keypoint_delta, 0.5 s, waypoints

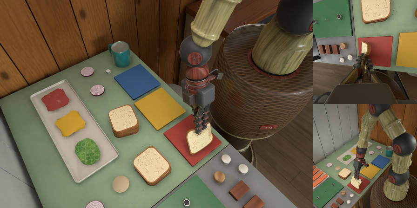R 143 640 382, 16 96 -22, -58 28 76, 1. Base. Camera 759, 0 80 59, 100 0 0

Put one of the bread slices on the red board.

R477544534497500503502498497 B500500500
